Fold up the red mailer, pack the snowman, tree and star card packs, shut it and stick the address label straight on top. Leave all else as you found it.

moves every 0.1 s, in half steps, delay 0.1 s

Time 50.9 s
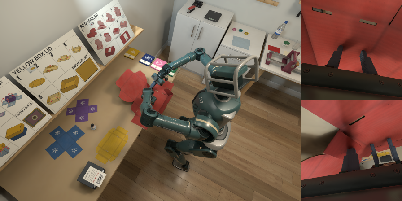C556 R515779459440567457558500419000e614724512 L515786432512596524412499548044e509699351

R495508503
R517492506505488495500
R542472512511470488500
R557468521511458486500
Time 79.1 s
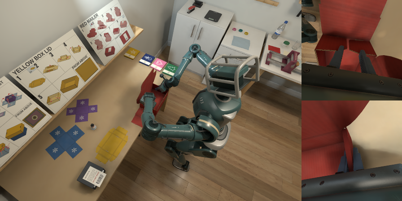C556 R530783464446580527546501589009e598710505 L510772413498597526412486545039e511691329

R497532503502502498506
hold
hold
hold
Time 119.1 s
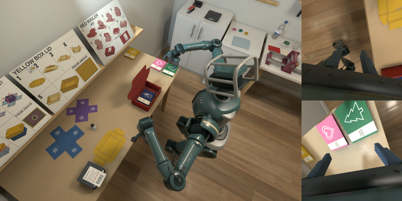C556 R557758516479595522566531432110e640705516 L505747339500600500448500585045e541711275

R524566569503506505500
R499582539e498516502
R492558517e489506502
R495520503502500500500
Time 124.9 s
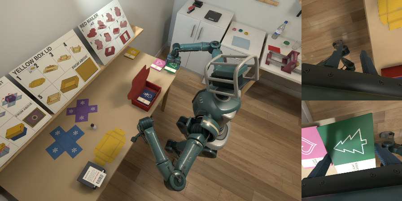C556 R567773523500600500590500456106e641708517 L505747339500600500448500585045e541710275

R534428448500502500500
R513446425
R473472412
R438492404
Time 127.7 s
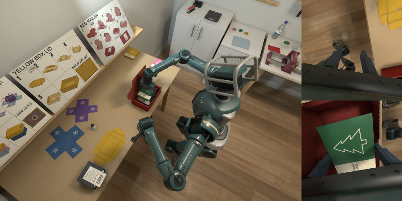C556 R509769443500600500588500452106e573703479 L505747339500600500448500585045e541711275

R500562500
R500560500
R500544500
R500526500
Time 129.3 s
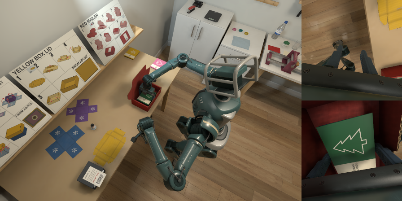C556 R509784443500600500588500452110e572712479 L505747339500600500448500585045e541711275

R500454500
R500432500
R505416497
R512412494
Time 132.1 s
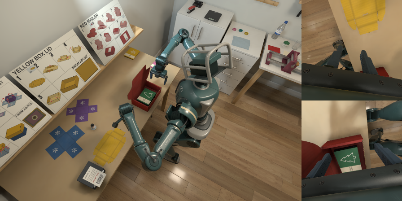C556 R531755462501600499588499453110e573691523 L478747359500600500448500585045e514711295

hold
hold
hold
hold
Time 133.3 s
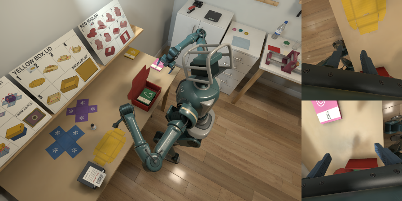C556 R543752496477596516582528450110e609697535 L479747359500600500448500585045e515711294

R460494596517506526500
R432498583519506525500
R411498568517506524500
R403498558516504522500e451490501
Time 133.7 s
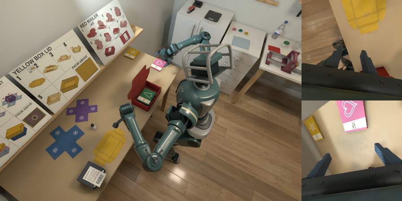C556 R533751515461587529573549452110e621703536 L479747359500600500448500585045e515711294

R403500558516504522500
R406502565515504524500
R408510580517506526500
R409516596518506529500
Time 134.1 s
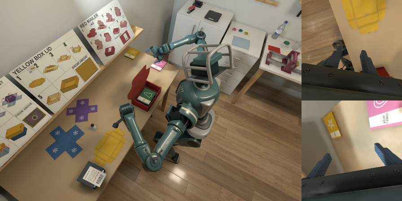C556 R513752529448576540562565456110e611703536 L479747359500600500448500585045e515711294

R415522606517504526500e465520500
R420526609515504524500e461522499
R422526599511502517500e452518495
R422528585506502512500e439516490
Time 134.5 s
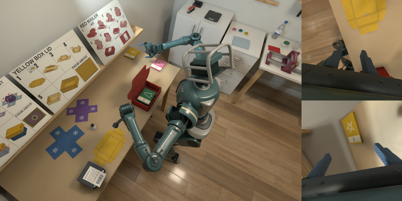C556 R497757552438561550548579462110e603707536 L479747359500600500448500585045e515711294

R416526573
R413526569501500504500
R412528564
R417528559
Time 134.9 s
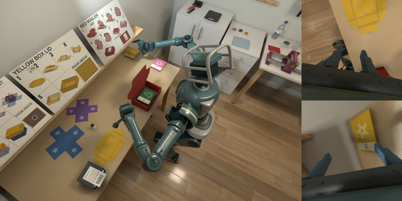C556 R477764570437558552545582464110e583712532 L479747359500600500448500585045e515711295

R445516535
R477504509
hold
hold
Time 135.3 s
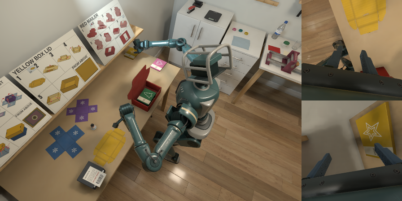C556 R471766575436557552544582464110e575715528 L479747359500600500448500585045e515711295

hold
hold
hold
R498502498
hold
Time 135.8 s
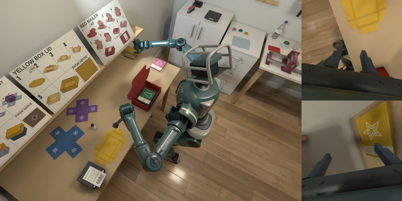C556 R470766575436557552544582464110e575715528 L479747359500600500448500585045e515711295

R500500498
hold
hold
R495518511
R494536519
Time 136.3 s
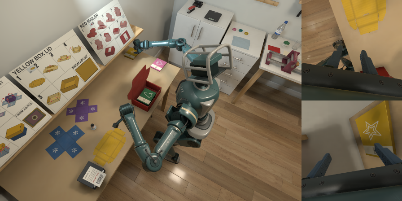C556 R470766574436557552544582464110e575715528 L479747359500600500448500585045e515711295

R495540513
R497528503
R500514500
R500506500
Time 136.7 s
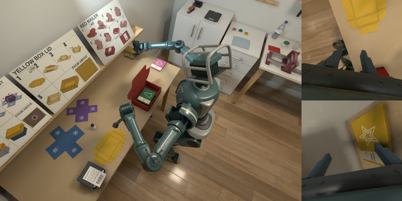C556 R469773577436557552544582464110e572719526 L479747359500600500448500585045e515711295

R500506500
hold
R500506498
R507508487497500495500
R514512472495500493500e511482507
R524514456492500490500e518478512
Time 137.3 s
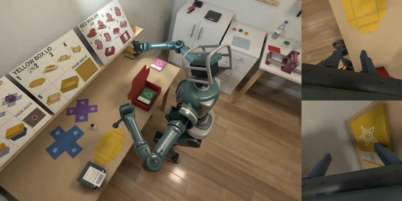C556 R470773575437559551546581463110e574717527 L479747359500600500448500585045e515711295

R531516443489500485500e526480514
R534516438487500485500
R534516438489500485500
R537518437489500485500
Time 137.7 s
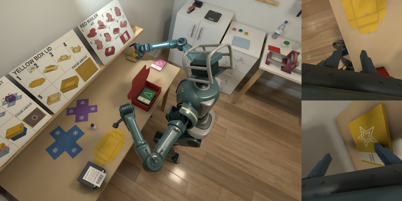C556 R476774563442567546552574457109e579713530 L479747359500600500448500585045e515711294

R537518437487500483500
R537518437487500483500
R535518436489500485500
R534518438489500485500
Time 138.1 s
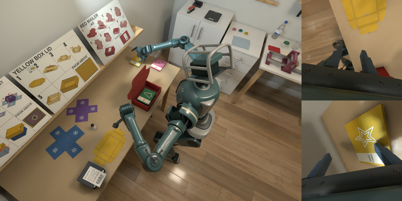C556 R483775552449576541559565452109e582711531 L479747359500600500448500585045e515711294

R534520440489500485500
R529518451490500488500
R523512462492498488500
R517494479488490481500
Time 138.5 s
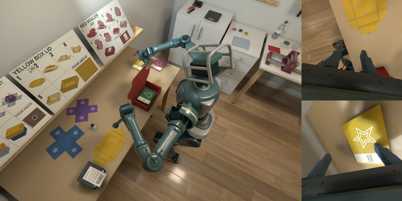C556 R489777539457583535565556448109e584710532 L479747359500600500448500585045e515711294

R515474487482480471500
R528472477475474464500
R543490465474472461500
R532502474483480476500e497490497
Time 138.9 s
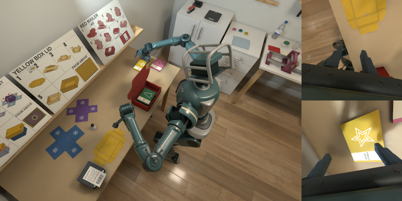C556 R494774535471594519580535451110e583707531 L479747359500600500448500585045e515711294

R512502490e500490498
Re498498500
hold
hold
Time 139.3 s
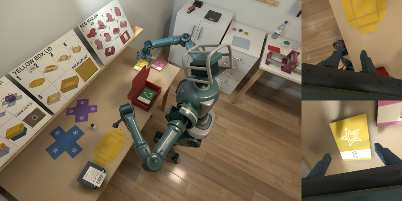C556 R498774532480597510587523456110e582706531 L479747359500600500448500585045e515711295

hold
R500500500
R502500500
R502500502
hold
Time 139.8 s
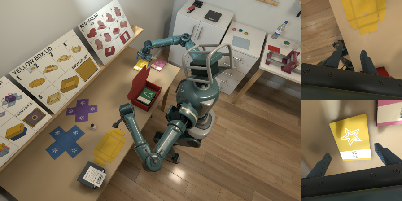C556 R498774532480597510587523456110e582706531 L479747359500600500448500585045e515711294

hold
hold
R500532502500498498500
R502560502500496498500
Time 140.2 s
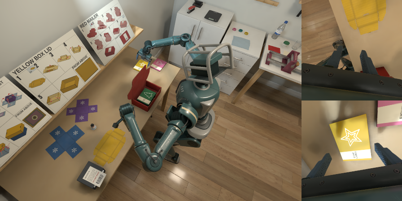C556 R498776532480597510587523456110e582707531 L479747359500600500448500585045e515711294

R500558502
R495532503
R489514504498500498500
R486508507495500493500
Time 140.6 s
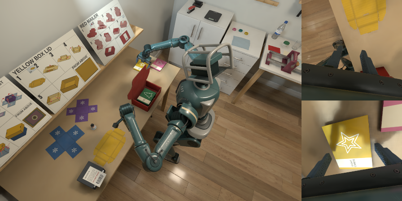C556 R498784533480598510588522457110e581710531 L479747359500600500448500585045e515711294

R486508507494500488500
R489510504493500486500
R491510502493500484500
R493510503493500484500
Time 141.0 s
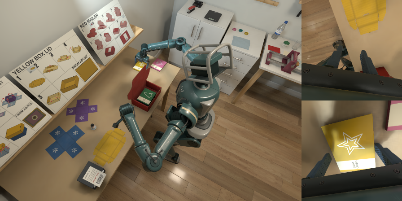C556 R495786534489599505589512457110e574712527 L479747359500600500448500585045e515711294

R496508501493500486500
R498508500492500488500
R498506500495500493500
hold
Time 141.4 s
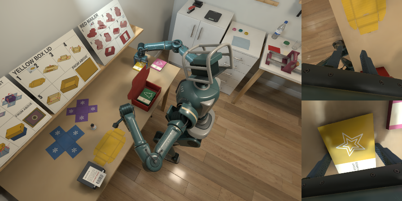C556 R494788534499600500590500456110e567715523 L479747359500600500448500585045e515711294

hold
hold
R500500500500500500496
hold
R500500500500500500496
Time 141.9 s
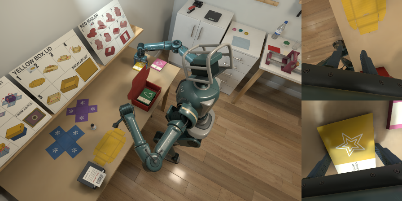C556 R494788534500600500590500456108e566715522 L479747359500600500448500585045e515711294

hold
R500500500500500500496
hold
R500500500500500500506
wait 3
R500474500500500500506
R502446500
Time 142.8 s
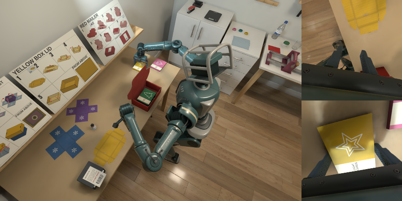C556 R494788534500600500590500456106e566715522 L479747359500600500448500585045e515711294

R507418497
R516406491
R532404485
R548412476e552448524
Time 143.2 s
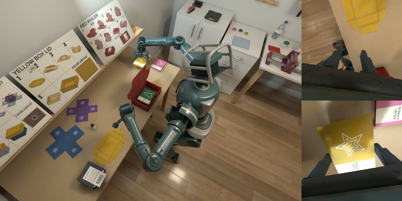C556 R496770533500600500590500456106e569708524 L478747359500600500448500585045e515711294

R566426472e568452527
R580440471500502498500
R591466467
R595488462
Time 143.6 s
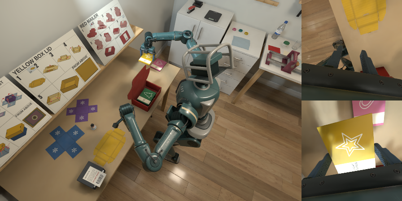C556 R513755526499600501590501456106e588698531 L479747359500600500448500585045e515711294

R598500456
R595502452500502500500
R592502447
R587502440498502498500e564504506
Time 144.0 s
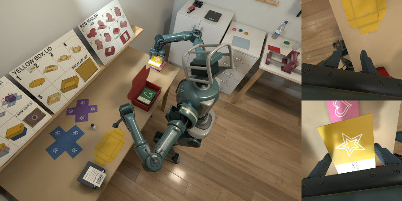C556 R531755517499600501589501455106e602699535 L479747359500600500448500585045e515711294

R571506422498502498500e537496500
R546508406
R508508393
R472510385500502500500
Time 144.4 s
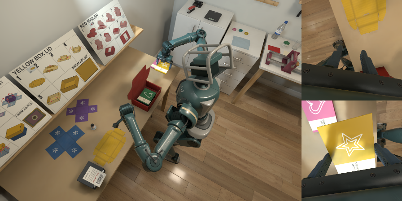C556 R544755500500600501589501454106e610698536 L479747359500600500448500585045e515711294

R453512381
R446510383e378472460
R443510387e380474449
R441510386498502502500e383480437
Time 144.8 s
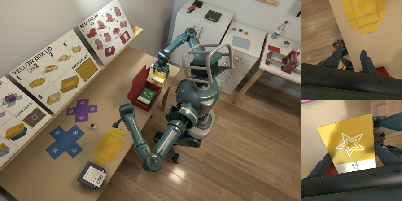C556 R534757475500600501588500453106e588693530 L478747359500600500448500585045e515711295

R442510384
R442508384
R444510385
R446510394498502502500
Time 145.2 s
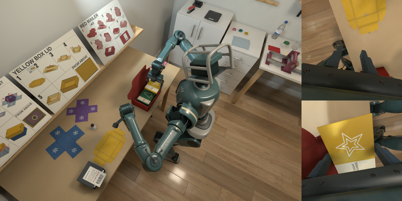C556 R522759451500600501588500452106e564690515 L479747359500600500448500585045e515711295

R466506433
R485502474
hold
R498500502500500500500
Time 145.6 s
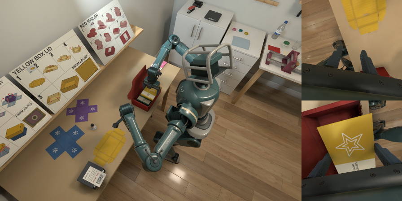C556 R516760440500600500588500452106e553691503 L479747359500600500448500585045e515711295

hold
R498502502
R481510510
R467522519
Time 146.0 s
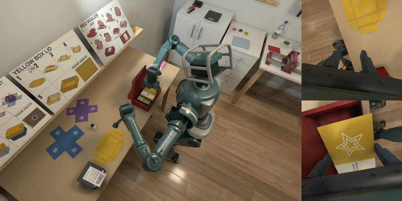C556 R516761440500600500588500452106e552691503 L479747359500600500448500585045e515711294

R472536516
R484544507e491518496
R494548501e491520496
R498546502e493518496
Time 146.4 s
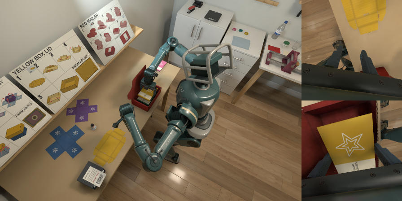C556 R511769443500600500588500452106e551695503 L479747359500600500448500585045e515711294

R500548502
R500544500
R500534500
R500522500
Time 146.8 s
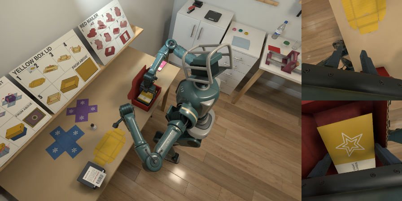C556 R511779443500600500588500452106e549701502 L479747359500600500448500585045e515711294

R500510500
R500506500
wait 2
R500506500502500500510
hold
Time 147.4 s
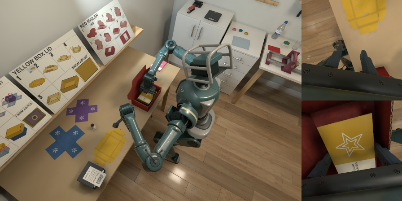C556 R511780443500600500588499452106e549701502 L479747359500600500448500585045e515711294

hold
hold
hold
hold
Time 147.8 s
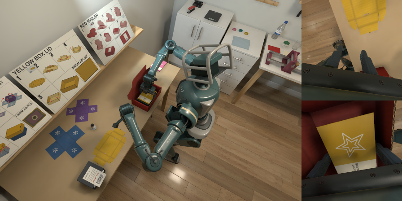C556 R511781443500600500588500452110e549702502 L479747359500600500448500585045e515711294

R502490500
R502476500
R500452500
R500428500
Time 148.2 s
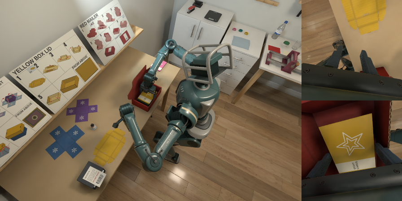C556 R511776443500600500588500452110e549699503 L479747359500600500448500585045e515711294

R511412498
R528406494
R548422515
R568452554
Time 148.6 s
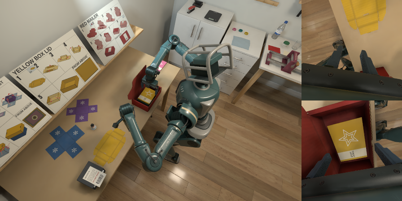C556 R516757444500600500588500452110e555689506 L478747359500600500448500585045e515711295

R579482587e586488581
R582496600e602498586
R582500602e611510580
R581500604e623520575
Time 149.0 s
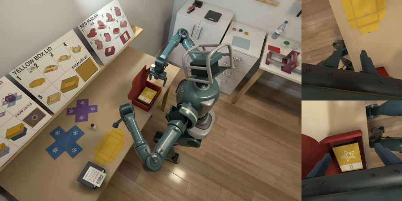C556 R531755460499600500588500452110e570688519 L479747359500600500448500585045e515711294

R564502580e601520553
R532502540e549510521
hold
hold
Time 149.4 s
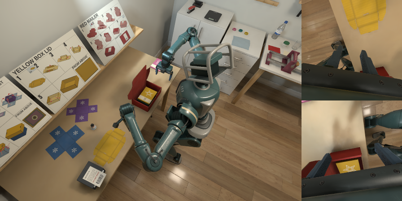C556 R541755473500600500588500452110e589691530 L479747359500600500448500585045e515711294

hold
B495500500
B484501499
R502500498 B469503499
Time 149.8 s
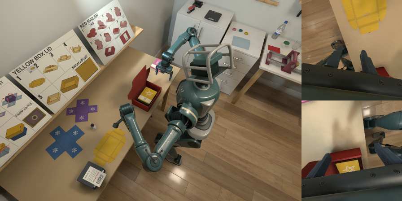C556 R542755473500600500588500452110e589691530 L479747358500600500448500585045e515711294

B455504499
B446505499
B445505498
B451504498
